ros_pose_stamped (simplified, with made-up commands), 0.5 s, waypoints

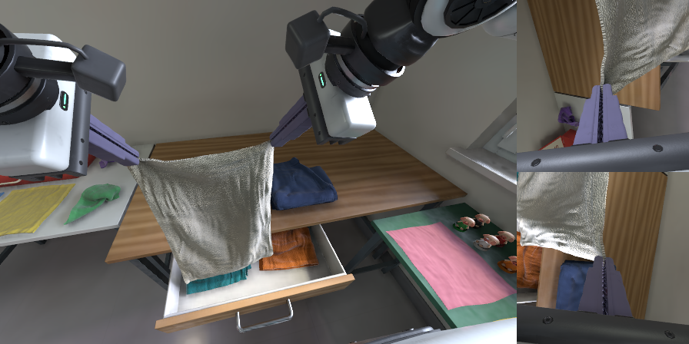R 433 -117 1191, 55 25 -79, 82 -1 57, 2. L 435 155 1188, 57 3 -82, -82 1 -57, 2. Base. Head -12 42. Camera 151 -17 1369, 73 -15 -67, -21 -98 0
right_pose: {position: {x: 0.4326, y: -0.1165, z: 1.1914}, orientation: {x: 0.646, y: 0.692, z: 0.298, w: 0.123}}
right_gripper: {position: 0.0023}
left_pose: {position: {x: 0.4345, y: 0.1550, z: 1.1876}, orientation: {x: -0.677, y: 0.673, z: -0.198, w: 0.223}}
left_gripper: {position: 0.0024}
base: {forward: 0.0000, left: 0.0000, turn_left: 0.000}
head: {pan: -0.208, tilt: 0.732}

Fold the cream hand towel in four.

right_pose: {position: {x: 0.5080, y: -0.1174, z: 1.1590}, orientation: {x: 0.637, y: 0.689, z: 0.317, w: 0.141}}
right_gripper: {position: 0.0005}
left_pose: {position: {x: 0.5099, y: 0.1538, z: 1.1554}, orientation: {x: -0.672, y: 0.664, z: -0.221, w: 0.242}}
left_gripper: {position: 0.0020}
base: {forward: 0.0002, left: 0.0000, turn_left: 0.000}
head: {pan: -0.206, tilt: 0.731}
